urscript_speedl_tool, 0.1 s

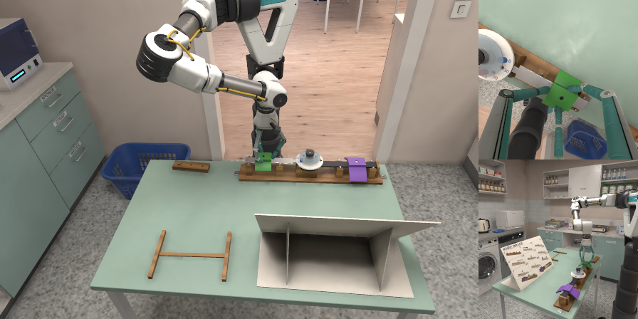R 47 786 952, -2 100 0, -99 -2 11, 42, tips 0 -26 198, 25 14 199, -24 15 199. Base. Camera 877, -4 64 77, 100 7 0

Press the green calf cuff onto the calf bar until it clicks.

speedl(in_tool([0.007, -0.005, 0.025, 0.00, 0.00, 0.00]), a=5)
rq_move(215)
set_thumb([0.000, 0.000, 0.000])
set_index([0.000, 0.000, 0.000])
set_middle([0.000, 0.000, 0.000])
set_base([0.000, 0.000, 0.00])
